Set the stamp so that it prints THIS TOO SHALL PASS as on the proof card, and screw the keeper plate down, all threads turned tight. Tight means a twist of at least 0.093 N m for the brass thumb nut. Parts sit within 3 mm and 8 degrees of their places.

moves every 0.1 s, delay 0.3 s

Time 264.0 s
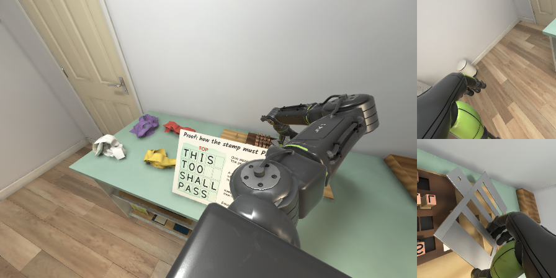C540 R602630383510593465592505540062t514510624i521586625m504588625r487581621l472582609e587544324 L357559235500600500586500449096t515512623i521394624m504394625r487393622l472396602e393552158 E440540

R486498507500482500500
R486498507500482500500
R486498508500482500500
R486499507500482500500t502523497r500501500
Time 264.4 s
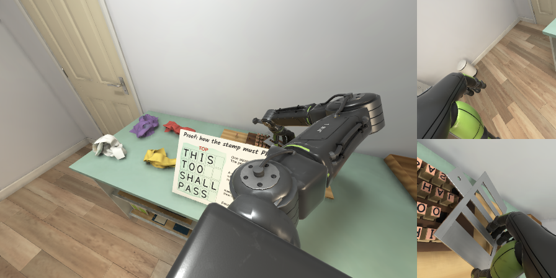C540 R596630387520593470577504564062t514510624i521586625m504588625r487581621l472582609e588542323 L357559235500600500586500449096t515512623i521394624m504394625r487393622l472396602e393552158 E440540

R487499507501482500500
R488499506501483500500
R490501505500486500500e503502496
R492504504500489501500e502503498
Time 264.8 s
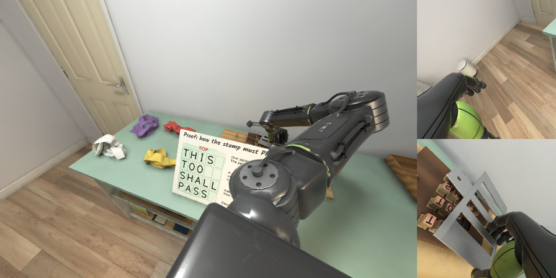C540 R591630391526593475559505581062t514510624i521586625m504588625r487581621l472582609e588541322 L357559235500600500586500449096t515512623i521394624m504394625r487393622l472396602e393552158 E440540

R495507502501494501500
R498508500
hold
R500500499
